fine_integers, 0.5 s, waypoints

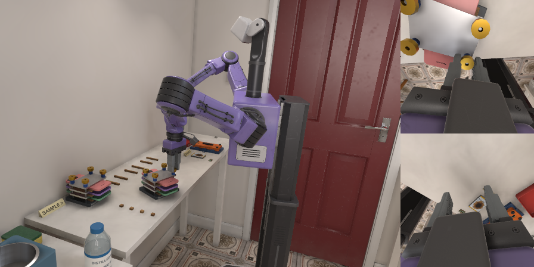R 402 -240 167, 0 0 -100, 61 -79 0, 60. L 347 97 104, 0 0 -100, -48 -88 0, 24. Base. Camera 123 1192 566, 11 -96 -27, -99 -13 6
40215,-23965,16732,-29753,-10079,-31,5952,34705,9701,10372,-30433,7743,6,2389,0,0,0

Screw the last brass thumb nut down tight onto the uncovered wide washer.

40172,-23990,16719,-29746,-10099,-35,5952,34716,9695,10367,-27235,15624,8,1542,1,1,2
